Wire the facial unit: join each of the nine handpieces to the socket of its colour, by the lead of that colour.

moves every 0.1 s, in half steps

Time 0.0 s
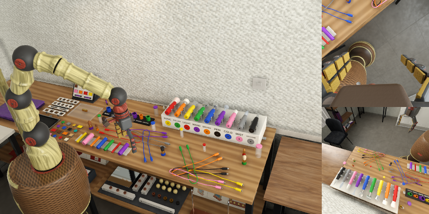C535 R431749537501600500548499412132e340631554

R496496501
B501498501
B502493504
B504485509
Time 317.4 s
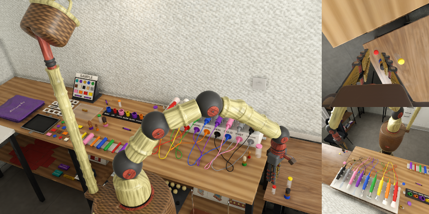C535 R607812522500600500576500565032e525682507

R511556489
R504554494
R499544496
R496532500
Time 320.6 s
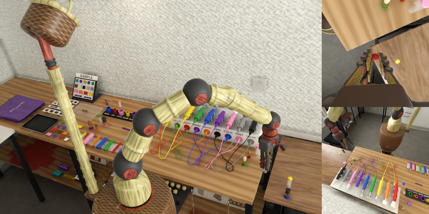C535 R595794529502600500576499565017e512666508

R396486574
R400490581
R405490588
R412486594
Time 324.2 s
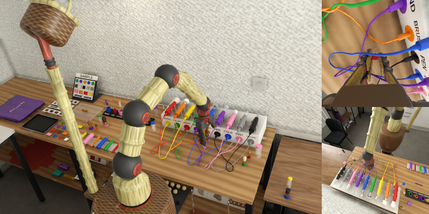C535 R531816607500600500576500566017e485670552

R499504498
R499496498
hold
hold
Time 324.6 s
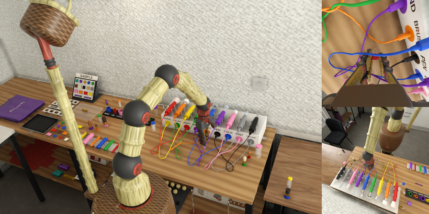C535 R531817607500600500576500566017e485670552

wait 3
R499496498500500500510
hold
R499498498
hold
hold
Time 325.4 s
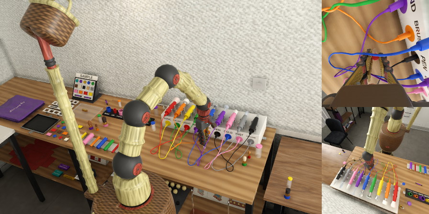C535 R531817607500600500576500566020e485670552

hold
hold
hold
R497462499
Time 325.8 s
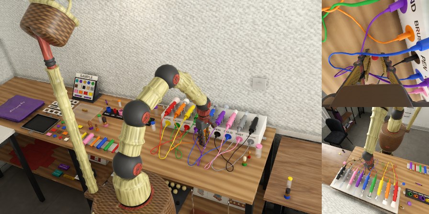C535 R531817607500600500576500566028e485670552

R497426499
R500394500
R499390496
R504408494
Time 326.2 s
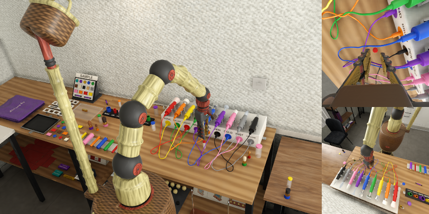C535 R531798607501600501576499566028e480660545

R511438483498500501509
R531464452
R555474419
R573486399501498502500
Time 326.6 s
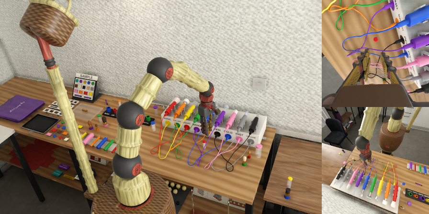C535 R537789598501600500575500566033e480654538

R584492400501496502500
R593500407500494500500
R600504415499490498500
R602506420497488499500
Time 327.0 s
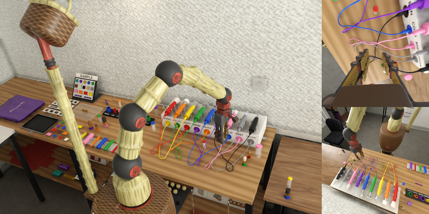C535 R556789578500600501572500569037e489655529

R603506422497488499500
R604508424499488498500
R606508425499488498500
R604508426499486498500
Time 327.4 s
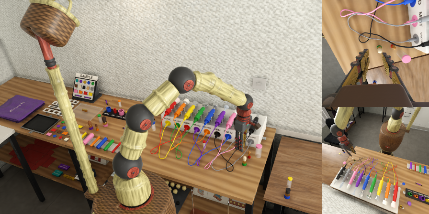C535 R578791561499600500566500575037e502661523

R604510426499486498500
R605512428499488498500
R606518430499488498500
R605526432499488498500
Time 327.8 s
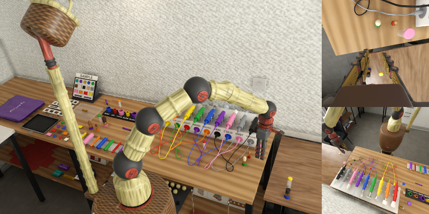C535 R601794546499600500559501581036e516671517

R604534435499490498500
R600540443500492496500
R593546452500494496500
R570540465
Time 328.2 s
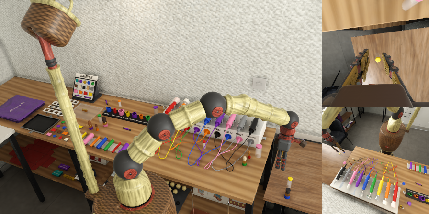C535 R622803533499600500554500584037e530688512

R545528477499498498500
R521510492
R504500499
hold
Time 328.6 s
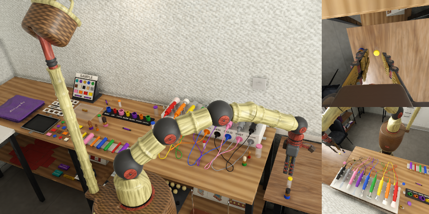C535 R629807530499600500553500585036e534696511

hold
hold
hold
hold
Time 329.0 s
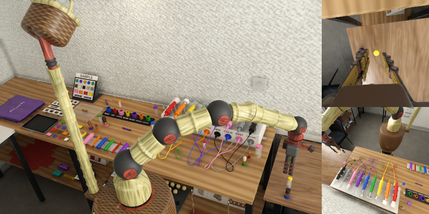C535 R629807530500600500553500585037e534696511

hold
hold
R503512497
R510528494
R514548491
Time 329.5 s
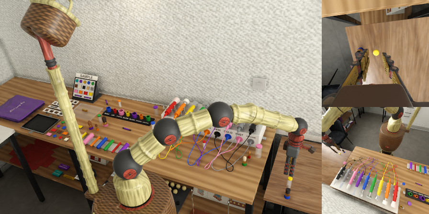C535 R630810530500600500553500585037e535699511

R512556491
R502554495
R499542498
R496530500
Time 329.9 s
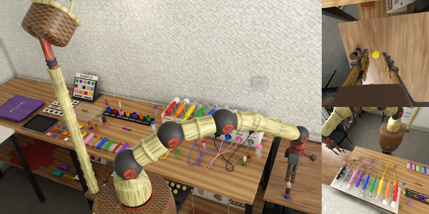C535 R632822529499600500553500585036e538708511

R496522500
R497510499
hold
hold
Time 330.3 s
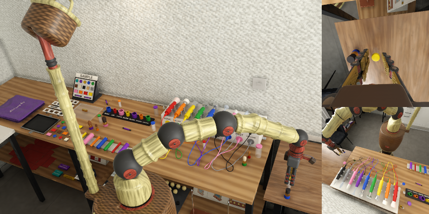C535 R632825529499600500553500585036e539710511

R496494500499500498482
hold
R497496499500500500500
R497496499
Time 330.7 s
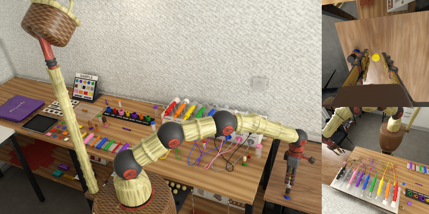C535 R632825529500600500553500585032e539710511

hold
hold
hold
hold
R497496499500500500496
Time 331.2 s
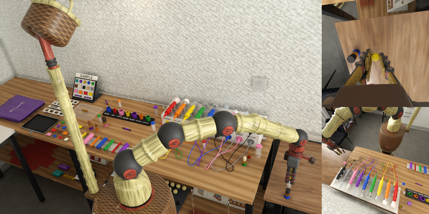C535 R632825529500600500553500585022e539710511

R497492499
R497472499
R497444499
R496408500
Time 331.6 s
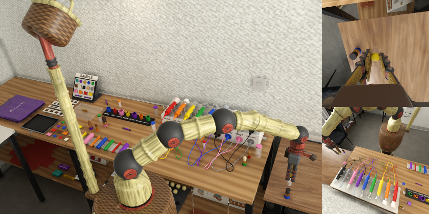C535 R632818529500600500553500585021e538706511

R494382500
R494366500
R485368506
R455386523
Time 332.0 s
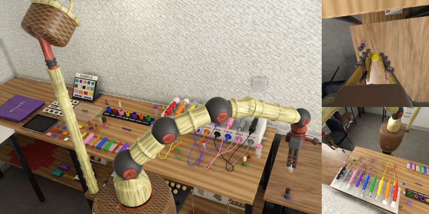C535 R630792530500600500553500585021e533691510

R422412543
R398448558
R386476565
R383494568
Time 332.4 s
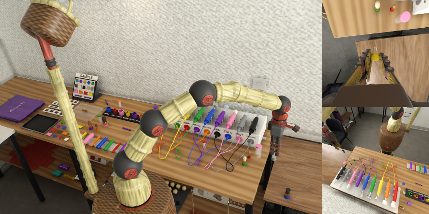C535 R609784542501600500553500585021e519672514

R385494569
R386490571
R385486574
R386484576
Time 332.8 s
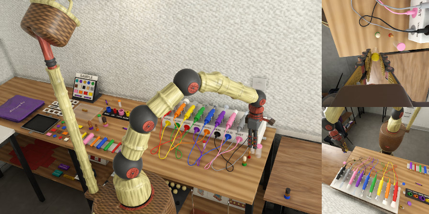C535 R586782558501600500553500585021e504661520

R387486575
R389486574
R390484576
R388484577
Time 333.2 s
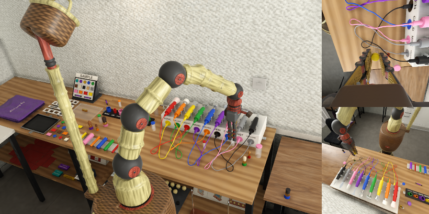C535 R563780574500600500553500585021e491654526

R388484577
R388484577
R388484577
R388486577
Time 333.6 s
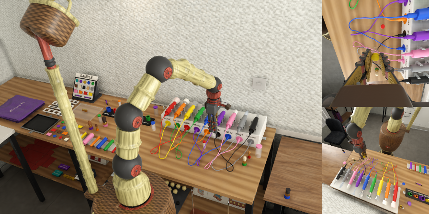C535 R540777590500600500553500585021e479649530

R391486578
R391486580
R395484585
R405486592500500500500
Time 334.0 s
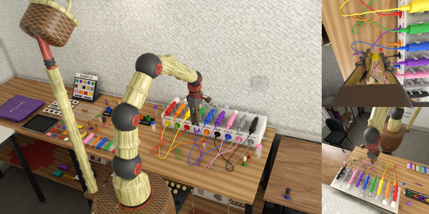C535 R518775608500600500553500585021e469647536

R417490602
R438504613
R462522613
R484564577
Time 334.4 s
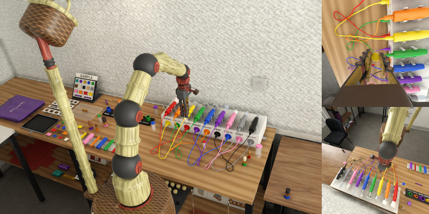C535 R506778631500600498553501585021e465653549

R496604534
R501618504
R501606497
R503588497
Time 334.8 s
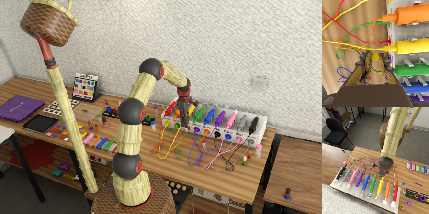C535 R506801633500600499553501585021e469665559

R501574497
R502552499
R501536497
R502516495
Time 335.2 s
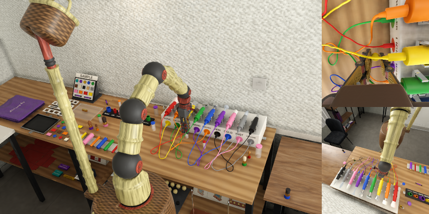C535 R506812633500600499553501585021e471671564

hold
R501496497
hold
hold
hold
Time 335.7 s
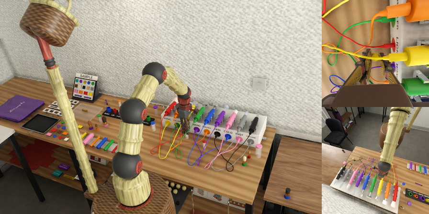C535 R506812633500600500553500585021e471672564

R503496497
hold
R502496495
hold
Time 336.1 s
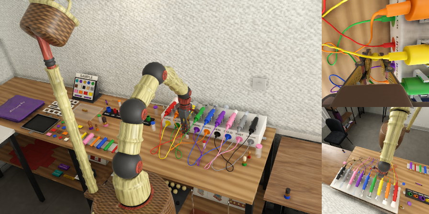C535 R507812633500600500553500585021e471672564

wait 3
R499500498
R499502498
R499504498
R501502497
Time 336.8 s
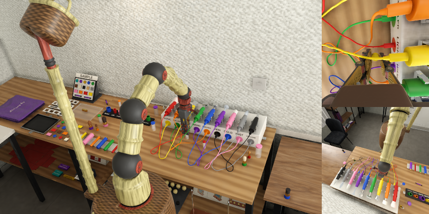C535 R507813633500600500553500585021e472672564

R501496497
hold
hold
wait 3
R500496496500500500510
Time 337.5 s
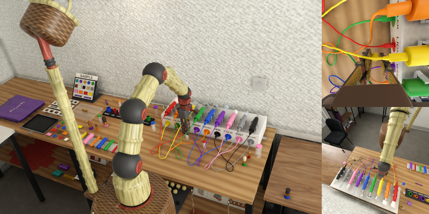C535 R507813633500600500553500585021e472672564

R500496496500500500508
hold
hold
hold
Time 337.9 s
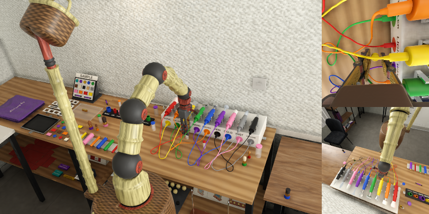C535 R507813633500600499553500585030e472672564

hold
hold
hold
hold
hold
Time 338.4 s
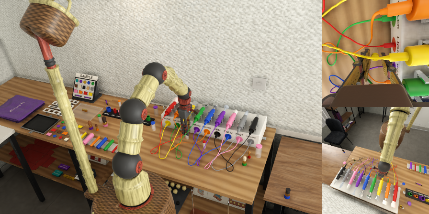C535 R507813633500600499553500585030e472672564

R499474498
R500448500
R502424499503500501500
R501416497
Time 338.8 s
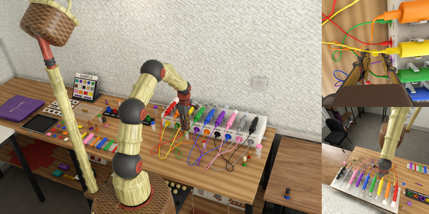C535 R507802633500600500553500585030e470667561

R501406497
R501406497
R503422492
R509444477498500501510
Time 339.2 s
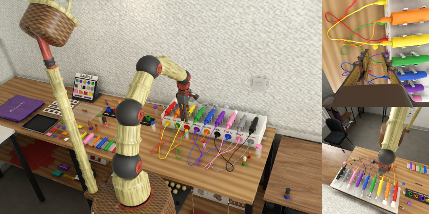C535 R507785632500600501553500585030e467658554

R523470442
R540486408
R555498385
R563502384
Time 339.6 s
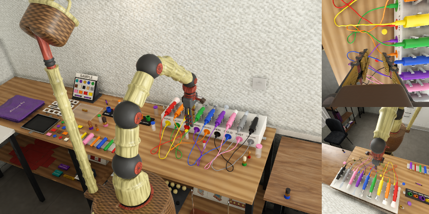C535 R516783613500600500553500585039e469652544

R572508391
R581510398
R588512404
R593514407
